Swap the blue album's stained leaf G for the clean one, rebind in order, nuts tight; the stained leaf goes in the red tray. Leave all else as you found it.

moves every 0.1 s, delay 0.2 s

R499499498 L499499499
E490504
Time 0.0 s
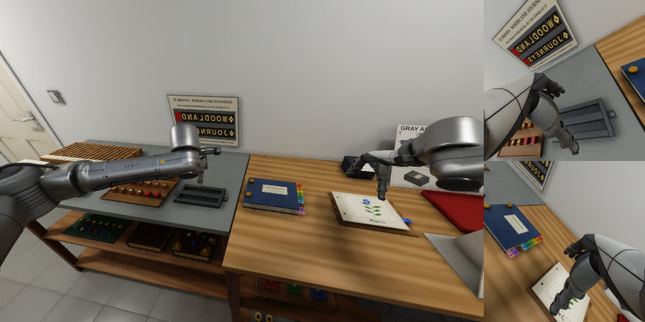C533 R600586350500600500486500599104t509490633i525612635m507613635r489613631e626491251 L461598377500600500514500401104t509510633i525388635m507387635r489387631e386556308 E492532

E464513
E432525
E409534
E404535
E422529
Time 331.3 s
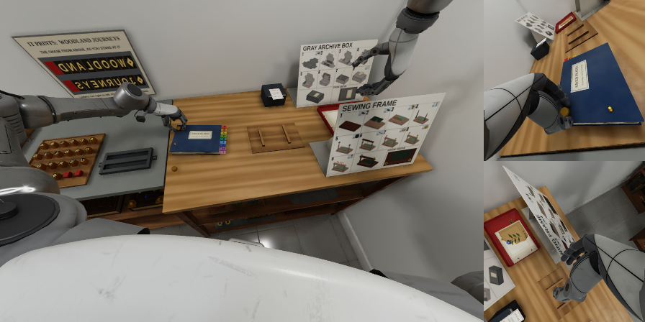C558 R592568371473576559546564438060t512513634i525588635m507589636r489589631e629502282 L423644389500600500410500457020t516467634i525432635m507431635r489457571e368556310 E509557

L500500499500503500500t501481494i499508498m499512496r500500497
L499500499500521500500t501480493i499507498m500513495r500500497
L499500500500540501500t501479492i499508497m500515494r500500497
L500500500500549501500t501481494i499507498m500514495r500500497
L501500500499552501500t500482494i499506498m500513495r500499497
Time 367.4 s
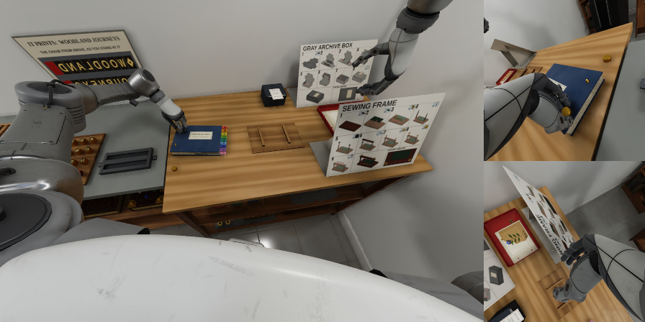C558 R592568371473576559546564438060t512513634i525588635m507589636r489589631e629502282 L423644389500600500412500548017t516466634i526434634m506432634r489456571e388563327 E509557

Lt504465483i497518493m499517492r500500497
L501499498500502500500t502471488i497513495m500513494r500500497
L501499498500514500500t501479492i497509497m501508497r500500497
L501500499500526501500t500487496i498505499m501504499r500499497
L501500499501531501500t499495499i499501500m501500500r500499497
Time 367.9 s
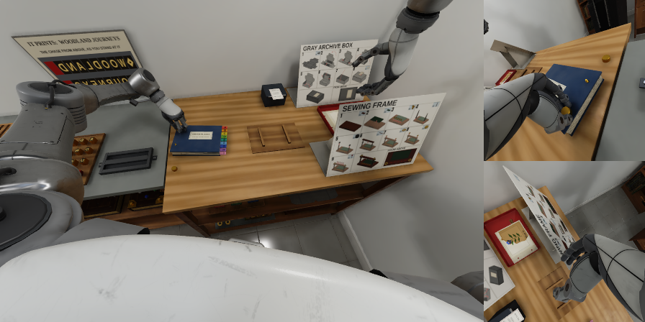C558 R592568371473576559546564438060t512513634i525588635m507589636r489589631e629502282 L423644389501600500414500551014t516464633i526436634m505433634r489456566e389563327 E509557

L501500499501533501500t499498500i500501500m500499500r500499497
L501500499500533501500t499499500i500501500
L500500499500533501500t499494498i500503499m500502499r500499499
L500500499500534501500t500486496i499507498m500505498
L500501499500534501500t501479493i499512496m500508497
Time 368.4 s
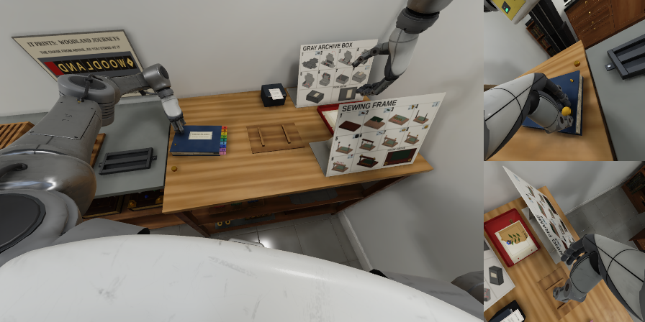C558 R592568371473576559546564438060t512513634i525588635m507589636r489589631e629502282 L423644390501600500456500590019t516467634i525433635m506432635r489455561e403565335 E509557

L500500499500533501500t501476491i498513496m500510496
L499500498500531501500t501476491i498514495r500499499
L499500498500520501500t501476491i498515495m500510496
Lt501477492m500509497
L499500498t500479493i498513496m500508497
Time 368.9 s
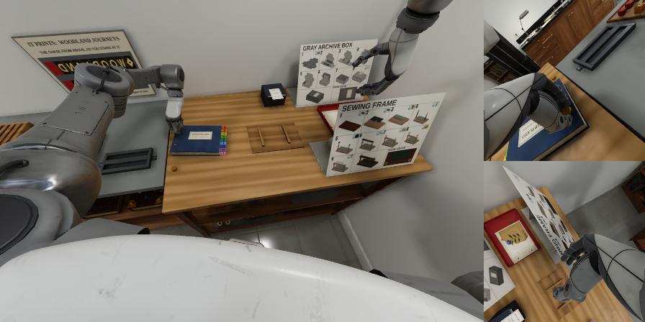C558 R592568371473576559546564438060t512513634i525588635m507589636r489589631e629501281 L423644390500600500512500599015t516465633i525433635m506434634r489454561e412561340 E509557

Lt499487496i498509498m500505499r500500499
L499500498501502500500t498491497i499506498m500502499
L499500498501514500500t498493498i499505499m501501500
L500500499500526500500t498497499i500503499m501499500
L500500499500532500500t498496499r500501502
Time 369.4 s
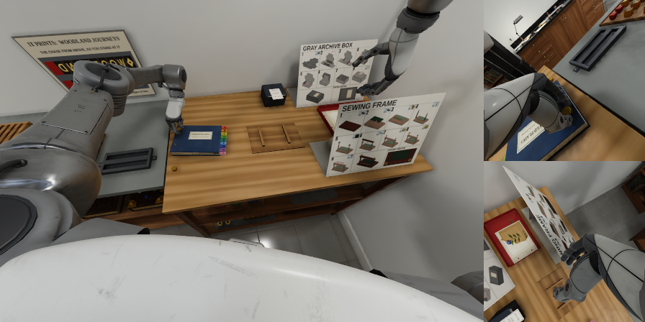C558 R592568371473576559546564438060t512513634i525588635m507589636r489589631e629501281 L423644390500600500518500598016t516466634i526434635m506434634r489453560e412560340 E509557

L500500499500533500500t498491498i499505499m500503499
L499500499500533500500t499486496i499509498m500505498
L500500499500532500500t499484495i498509497m499507497e502483502
L500500499501532500500t499486495m500505498r500499499
L500500499501533500500t499488497i499508498m500504499
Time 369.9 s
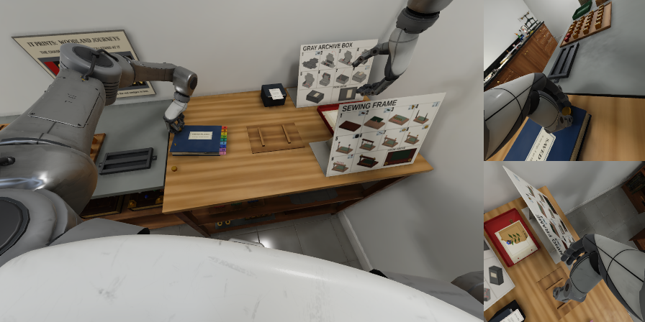C558 R592568371473576559546564438060t512513634i525588635m507589636r489589631e629502282 L423644390500600500570500572016t516466634i526434636m507434634r489454561e412552341 E509557

L500500499500533500500t499489497m500503499
L500500499500530500500t499485495i499510497m500505498
L500500500500519500500t499487496i499509497m500504499
L500500500500507500500t498490498i499507498m500501500
Lt498492498m500499500
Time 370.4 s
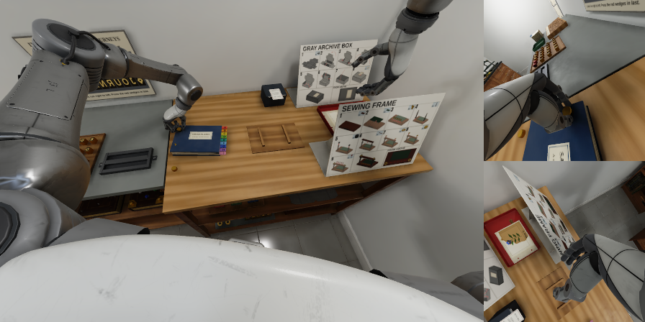C557 R592568371473576559546564438060t512513634i525588635m507589636r489589631e629502282 L423644390500600500597500523015t516466634i526433636m506435634r489453560e409542340 E509557

Lt498496499i499505499m501498501
L500500500501502500500t499499500i500503499m501497501r500501502
L500500500500513500500t499499500r500502504
L500501500500525500500t499499500r500502506
L500501498500531500500t499500500m500501500
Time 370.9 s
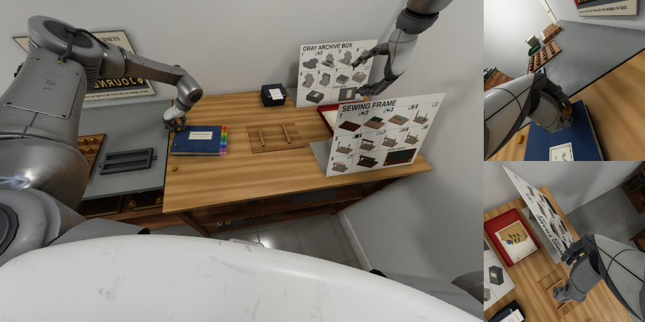C558 R592568371473576559546564438060t512513634i525588635m507589636r489589631e629502282 L423644390499600500599501511018t516466634i526433636m507432635r489454562e408540340 E509557

L500500497500532500500t499499499m500502499r500501503
L500501497500532500500t499496499i499504499m500504498r500500501
L500501497500532500500t500495499r500500499e490489494
L500500498500533500500t500491498i499507498m500506498r500499497
L500500498500533500500t500486496i498510497m499508497
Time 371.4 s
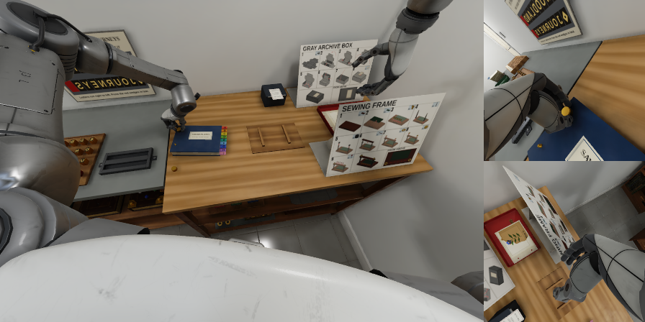C558 R592568371473576559546564438060t512513634i525588635m507589636r489589631e629502282 L423644390500600500591501459017t516466634i526433635m507432635r489456567e403534337 E509557

L500500498500532500500t500486496r500499497
L499500497500530500500t500489497i498507498m500507498r500499497
L499500497500519500500t500491498m501505498
Lt499493498i499506498r500499498
Lt499495499i499506499m500503499
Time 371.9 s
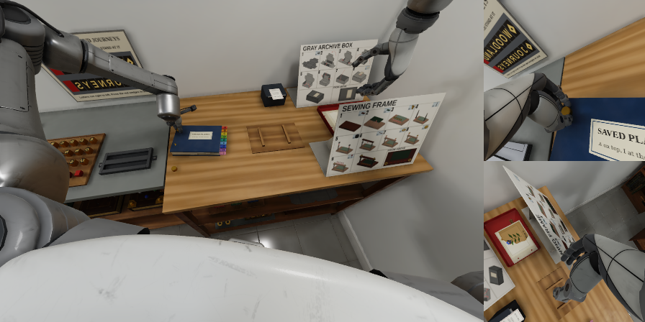C558 R592568371473576559546564438060t512513634i525588635m507589636r489589631e629502282 L423644389499600500555500416015t516465634i526433636m506433635r489454562e395528332 E509557

Lt499497499i499505499m500502499
Lt499498499i500503499m500501499r500500501
L500500499500498499500t500499500i500501500m500501500
L500500499500497499500t500499500i500499500m501500500r500501500
L500499499500496499500t500501500m500499500r500500499
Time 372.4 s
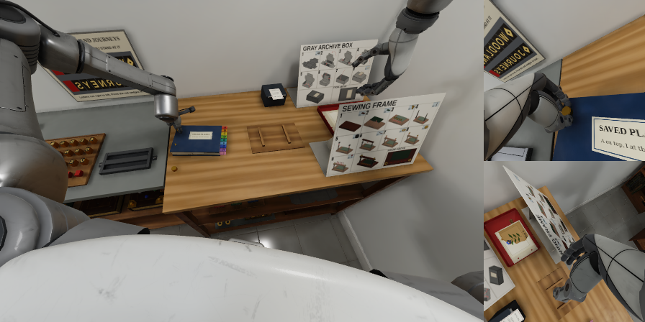C558 R592568371473576559546564438060t512513634i525588635m507589636r489589631e629502282 L423644389499600500553501415017t516465634i526433636m506432635r489454561e393527331 E509557

L500499499500493500500i500499500
L501496500500474500500t500501500i500499500m500499500e519505512
L502494501500454500500t500503500i500497500m500497500
L502494501500444500500t499506500i499492499m500493500r500501503
L501496500499443500500t499506500i499494499r500502506
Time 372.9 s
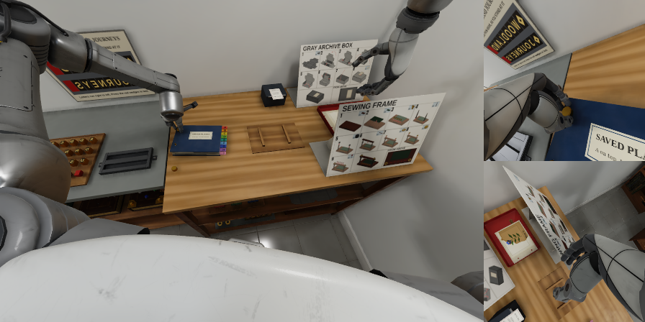C558 R592568371473576559546564438060t512513634i525588635m507589636r489589631e629502282 L424643390501600501581500441021t516467634i526431636m506430635r489454561e399529335 E509557

L500497500499442500500m501497500r500503507
L499498499500442500500r500501506
L499499499500443500500t500501500r500501505
L499500499500443500500r500500503
L499501499500443499500
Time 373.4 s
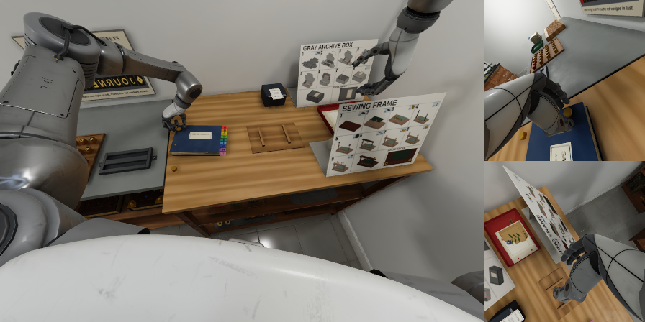C558 R592568371473576559546564438060t512513634i525588635m507589636r489589631e629501281 L424642390500600501594500534032t515473634i525425635m507425635r489456569e408539340 E509557

L499502499500444499500
L498503498500444500500
L499504498500448500500
L498503498500467499500
hold
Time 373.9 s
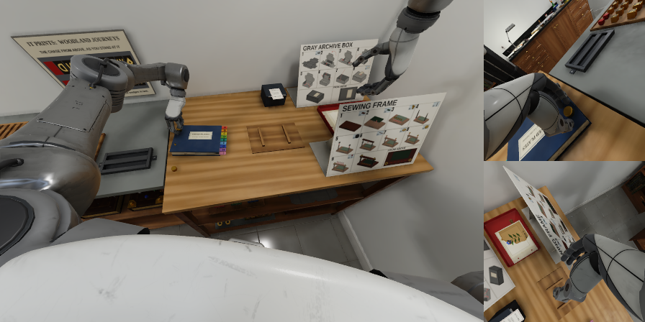C558 R592568371473576559546564438060t512513634i525588635m507589636r489589631e629501281 L423643390500600500516500599033t515474634i525425635m507425635r489457571e413557340 E509557

L500499498500499500500
L501498498
hold
hold
L499500496501500500500t500499500m500502500
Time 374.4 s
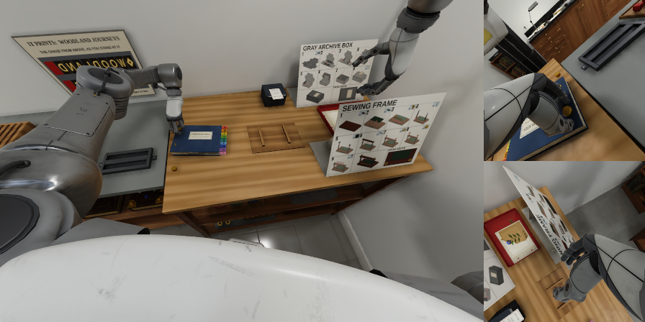C558 R592568371473576559546564438060t512513634i525588635m507589636r489589631e629501281 L423644390500600500497500600033t515474634i525425635m507425635r489457571e412562340 E509557

L500501495t501495500i500504500m500505500
Lm500505500
Lm500505500
Lt501496500i500504500m500504500
hold
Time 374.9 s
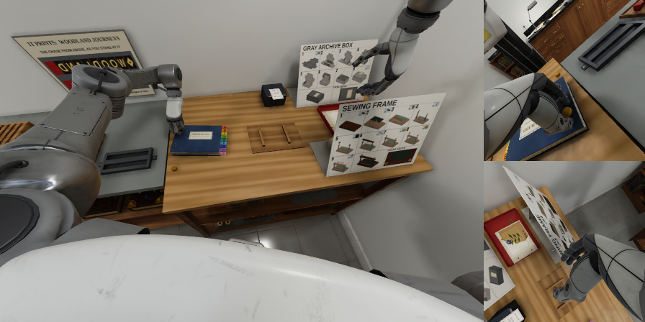C558 R592568371473576559546564438060t512513634i525588635m507589636r489589631e629501281 L423644390500600500497500600025t515470634i525428635m507430635r489457571e411562339 E509557

Li500504500
Lt501491497i500503499m500505498
Lt503473490i498512496m499513494r500500497
Lt505460481i497519493m499520490
L499499497500502500500t504464484i498517494m499517492r500500497
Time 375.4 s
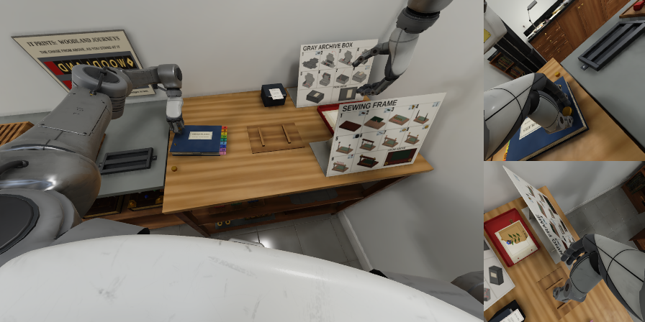C558 R592568371473576559546564438060t512513634i525588635m507589636r489589631e629501281 L423644390500600501497499600018t516467634i525432635m507434635r489457571e411562339 E509557

L499499497500514500500t504466485i498516494m498516493r500500497
L499499498501526500500t503469487i498513495m497514493r500500497
L500499498501532500500t502475491i498510497m499511496r500500497
L499499497500533501500t501482494i499507498m501506497r500499497e508485505
L499499498500532501500t500487496i499505499m501503499r500499497
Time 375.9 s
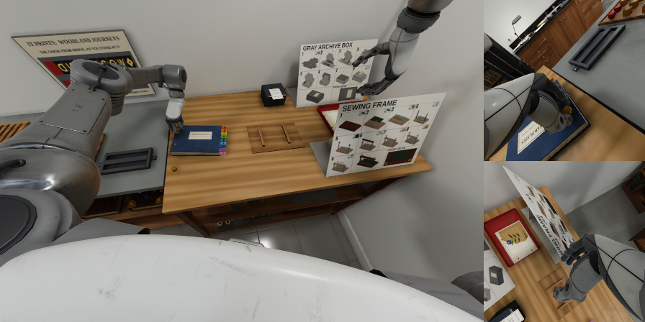C558 R592568371473576559546564438060t512513634i525588635m507589636r489589631e629501281 L423644389501600501523499597014t516465633i525433634m505437634r489456566e412559340 E509557

L499499498500532500500t499494499i500502500m501499500r500499497
L498499498500533500500t499502501i500499501m500497501
L498500499500533500500t499498500i500501500m500498501r500499501
L499500499500532500500t499497499i500502499m500499500
L500500498500530500500t499495498i500503499m500502499
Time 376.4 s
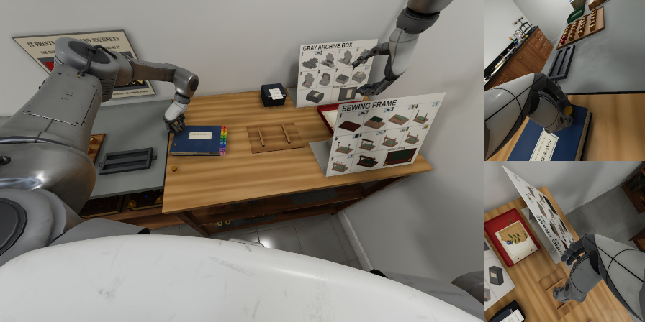C558 R592568371473576559546564438060t512513634i525588635m507589636r489589631e629501282 L423644389500600501575499566018t516467634i525431636m507435635r489455562e411549341 E509557

L500500499500519500500t499495498i500503499m500502499r500500501
Lt500491498i500506499m500504499
Lt500484496i499509498m500507498
Lt501475492i498513496m500511496r500500499
Lt501481494i499510497m500508497
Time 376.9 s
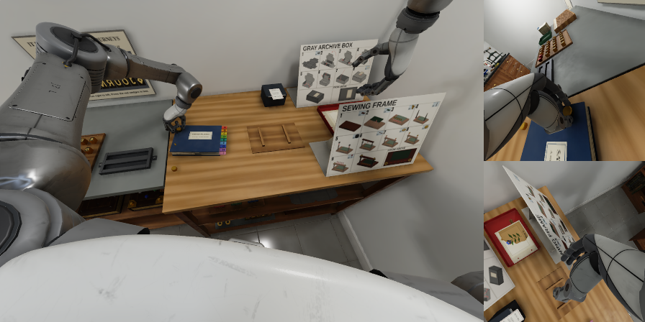C558 R592568371473576559546564438060t512513634i525588635m507589636r489589631e629502282 L423644389500600500593499537015t516465634i526432635m507436635r489455564e409543340 E509557

Lt500494498i500503499m500502499
L499500499t500502500i500499500m500499500r500500501
Lm500498500
Lt500502500i499498500m500498500
Li500498500m500498500
Lt499503500i500496500m500496500
Lt499508500i500492500m500490500r500501502
Lt498513500i500489500m500485500r500501505
Lt498513500i500494500m500485500r500501505
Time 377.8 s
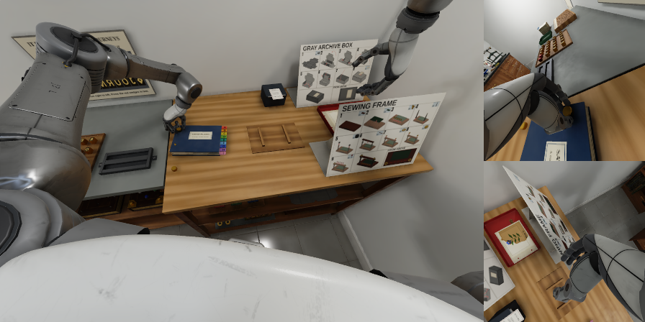C558 R592568371473576559546564438060t512513634i525588635m507589636r489589631e629502282 L423644389501600500593499537021t516468634i526430635m507433635r489455564e409543340 E509557

Lt498510500i500498500m500489500r500501505
Lt499506500m500493500
Lt500499500m500500501
L500498499m500505500
L500497499t500497500m500506500
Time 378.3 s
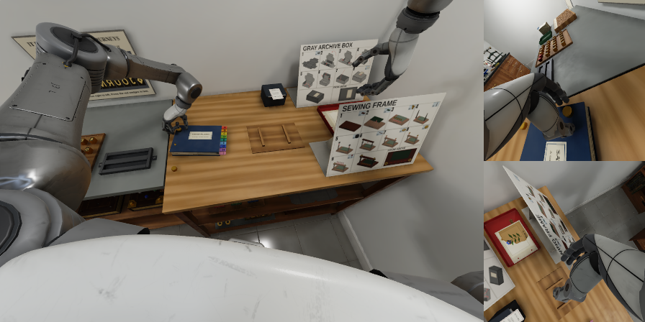C558 R592568371473576559546564438060t512513634i525588635m507589636r489589631e629502281 L423644389501600500593499537048t513482634i525421635m507415635r489457571e409543340 E509557

L500496499t500497500
L500493498t500497500m500502500
L501488494500495501500
L501484489500488501500
L501489478500476500500
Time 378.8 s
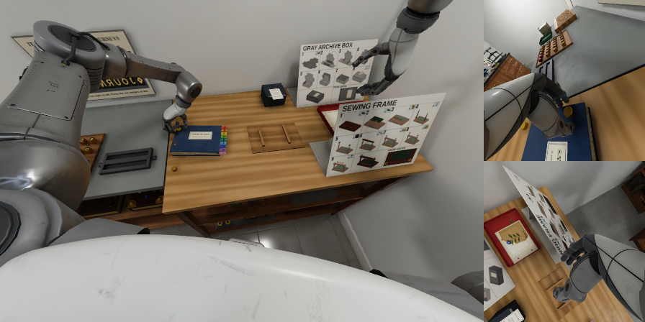C558 R592568371473576559546564438060t512513634i525588635m507589636r489589631e629501281 L423643389501600500593499537042t514479634i525421635m507421635r489457571e409542340 E509557

L500495468500464500500e489504495
L500500463500459499500
L499500462500457499500
L499500462499457499500
L500500462499457499500
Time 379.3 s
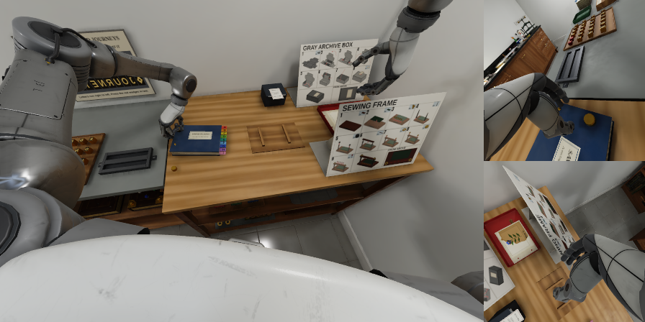C558 R592568371473576559546564438060t512513634i525588635m507589636r489589631e629501281 L424638377500600501564499577040t514478634i525421635m507421635r489457571e402541337 E509557

L500500462499458499500
L500500461499458499500
L500500461500458499500e463497470
L499500462500459499500e464494467
L500500462500459498500e462494461
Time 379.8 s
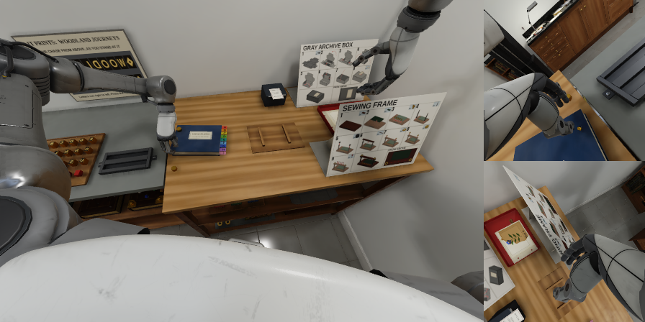C558 R592568371473576559546564438060t512513634i525588635m507589636r489589631e629501281 L424638357499600501490499600040t514478634i525421635m506421635r489457571e384542326 E509557

L500500464500461498500e466494460
L500499478500475499500
L500500491
hold
hold
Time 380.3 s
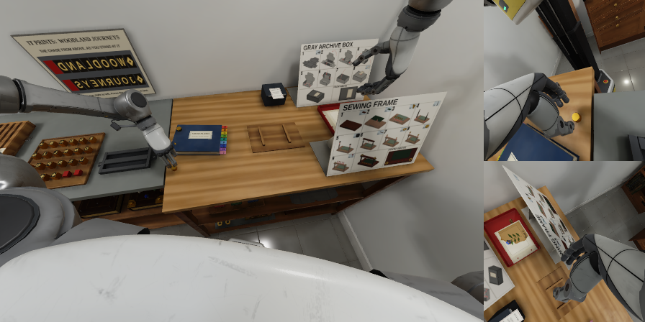C557 R592567371473576559546564438060t512513634i525588635m507589636r489589631e629501282 L424638340499600501431499572040t514478634i525421635m507421635r489457571e367537308 E509557

hold
hold
L500508498500499499500i500501500m500501500
L501518498t500501500i500499500m501500500
L502522499t501488498i500505499m500506499r500500499
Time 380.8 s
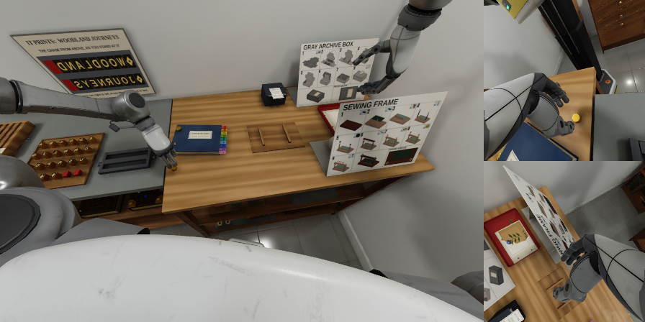C558 R592567371473576559546564438060t512513634i525588635m507589636r489589631e629501281 L424638339499600500430499571040t514478634i525421635m507421635r489457571e366537307 E509557

L502521500t500500501i500501500m500501500r500500501
L501516499t500498500m500501500
L500512498t501483496i499509499m500509498r500500499
L500509499t500501500i500500501m500500501r501500500
L501508499500500500500t499504501i500499501m500498501r501500500
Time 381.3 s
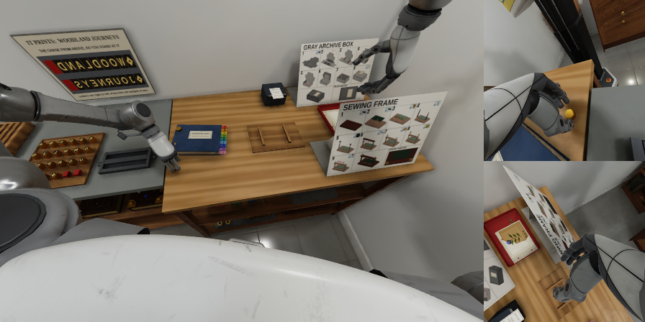C558 R592567371473576559546564438060t512513634i525588635m507589636r489589631e629501281 L424649339500600500429500571035t514474634i525423635m507424635r489457571e368544310 E509557

L501505499r500500501
hold
hold
Lt500500501i500502500m500502500
Lt501496500i500505500m500505500
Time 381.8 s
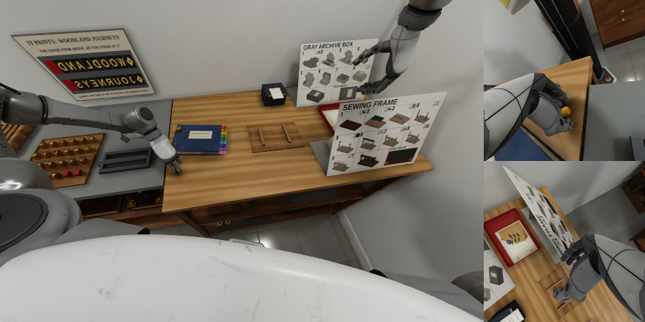C557 R592567371473576559546564438060t512513634i525588635m507589636r489589631e629501282 L424652340500600500429500571032t515472634i525425636m507424635r489457571e368546311 E509557

hold
Lt501495500i500506500m500505500
Li500505500m500505500
Lt501496500
Lt501490497i499507498m500505498r500500499
Lt502476492i498512496m499511495r500500497
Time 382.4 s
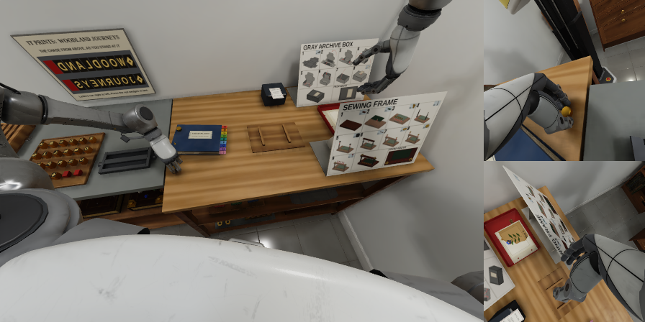C557 R592567371473576559546564438060t512513634i525588635m507589636r489589631e629501282 L424652340500600500429500571022t515468634i526430636m507430636r489457571e368546311 E509557

L500499498t504468487i498515494m499515493
L500488498t503471489r500500497
L500475500t502473490r500500497
L500472503500495500500t502476490i497513495m500513494r500500497
L500476508500488500500t501479492i498511497m500510496r500500497
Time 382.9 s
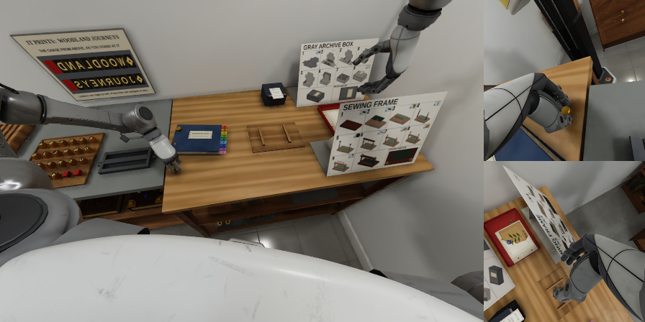C558 R592567371473576559546564438060t512513634i525588635m507589636r489589631e629501281 L424650339500600500429500571014t516464633i526435635m506433635r489456568e368545310 E509557

L500484515500477500500t501484494i498508497m500508497r500499497
L499491522500467500500t500487496i499507498m500506498r500499497
L497495526500461500500t500490497i499506498m500505498r500499497e492496488
L498496527501458500500t499491498i499505499e494495490
L498496528501457500500t499491498r500499498
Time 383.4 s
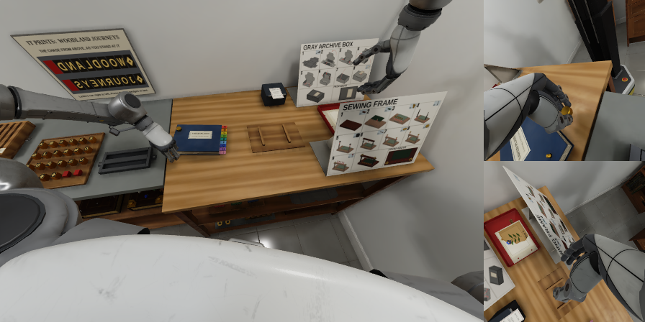C558 R592567371473576559546564438060t512513634i525588635m507589636r489589631e629501282 L424640346500600500411500545015t516465633i526434635m507433635r489456563e364540305 E509557

L498496528501457500500t500490498
L498496528501457500500t500491497r500499499
L499496526501460500500t499492498i499503499m500503499r500499499
L499497516502475500500t499495498i499502499m500502499
Lt499495498m500503499r500500501
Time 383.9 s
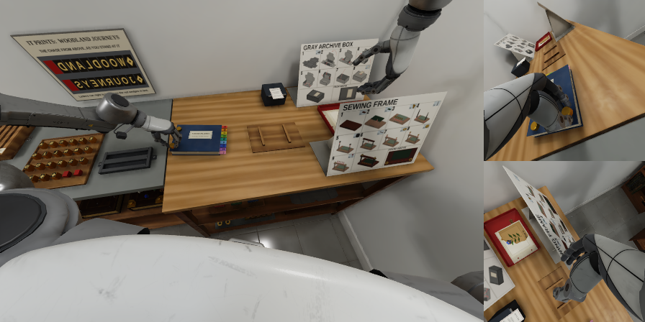C557 R592567371473576559546564438060t512513634i525588635m507589636r489589631e629501282 L423639362500600499405500468016t516466634i526434635m507433635r489454561e361537299 E509557

Lt499493498i499503499
Lt500489497i499506498m500506498
Lt500482494i499509497m500509496
Lt501479493i499511497m499511496
Lt500479493r500500499
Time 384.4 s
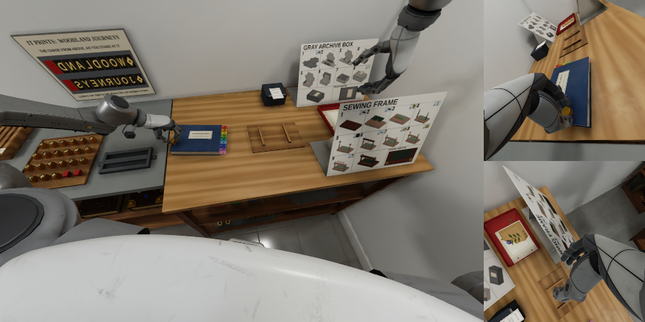C558 R592567371473576559546564438060t512513634i525588635m507589636r489589631e629501282 L422638366500600500415500448016t516466634i525434635m507433635r489454561e361535299 E509557

Lt500480494
L501499499t500483494i498509497m500509496
L501499500t499487496i498507497m501506497
L501499500t499491497i498505498m501504498r500499500
Lt498494498i499503499m500503499
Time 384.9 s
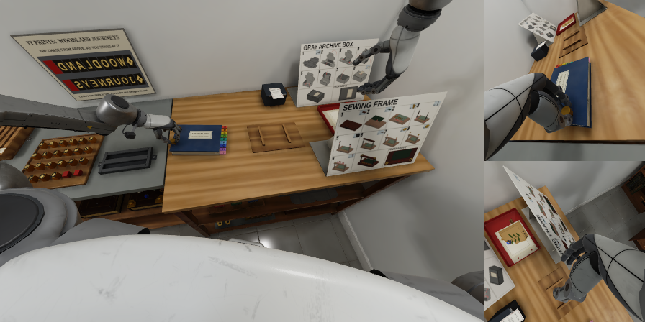C558 R592567371473576559546564438060t512513634i525588635m507589636r489589631e629501282 L423638366500600501415500448014t516464634i526435635m506434635r489454560e361535299 E509557

Lt498494498
Lt499491498i499505499m500505498
L501501499t499487496i499507498m500507497
L500505499499499500500t499486496
L500507500t499487496i499506498
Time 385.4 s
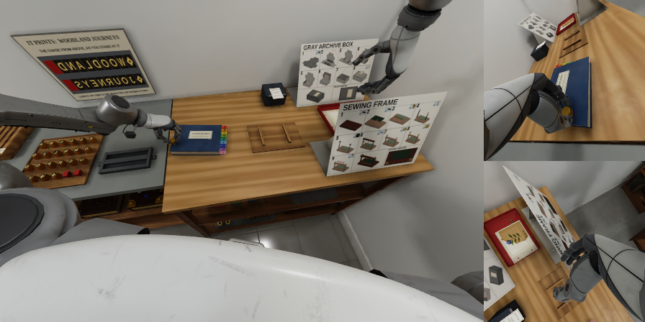C558 R592567371473576559546564438060t512513634i525588635m507589636r489589631e629501282 L423638367500600500415500448016t516466634i526434635m506433635r489453560e361535299 E509557

L500506500t499489497m500506498
L500504499t498490497i499505498m500505498
L500503498t498490497
L500503498t498490497
Lt498489497
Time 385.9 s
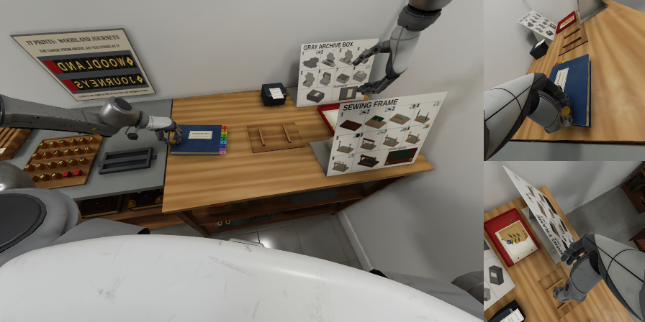C558 R592567371473576559546564438060t512513634i525588635m507589636r489589631e629501282 L423641367500600499415500447015t516465634i526435635m507434635r489453560e361538300 E509557

Lt498487496i498507498m500507497
Lt499487496
Lt499487496
Lt498487496m500506498
Lt498487496
L500499498t498488496
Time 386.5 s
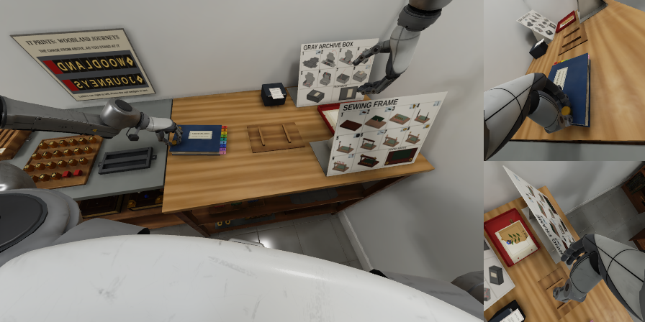C558 R592567371473576559546564438060t512513634i525588635m507589636r489589631e629501281 L423643367500600500415500447015t516465634i526434635m507433635r489453560e361539300 E509557

L501500498t498488496i499506498
L501500498500512500500t498488496
L501500499500532500500t498488496
L500501499500547500500t498486496
L500500499500552501500t498485495i498507498
L501500499500552501500t499484495m500507498
L501500499499552501500t498484495e534511540
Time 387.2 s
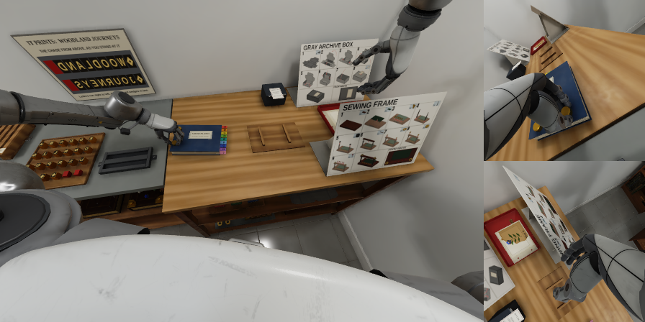C557 R592567371473576559546564438060t512513634i525588635m507589636r489589631e629501282 L423643367501600501400501496015t516465634i526435635m507434634r489453560e364543305 E509557

L501500500499552501500t498484495i499507498
L501500500500552501500t498484495
L501500499500553501500t498485495i499506498m500505498
L502500499500553502500t498487496i499505498
L502500499500552502500t498488496m500504498
